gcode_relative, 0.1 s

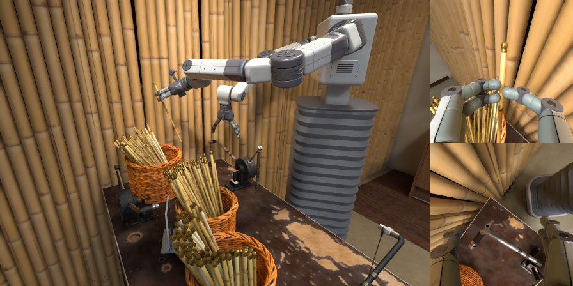R 518 94 203, 3 -21 -98, -100 8 -4, 126, tips 0 -75 145, 12 73 147, -12 74 147. L 786 324 433, 91 -9 -41, -10 -99 -2, 1, tips 0 10 129, 12 -8 130, -12 -8 130. Camera 261 1326 625, 23 -90 -36, -97 -25 -1

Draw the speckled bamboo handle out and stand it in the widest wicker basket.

T1 G91 G1 X0.4 Y0.1 Z-0.2
T2 G91 G1 X8.3 Y4.7 Z-1.0 A0.5 B-0.5 C-0.8 S0.0
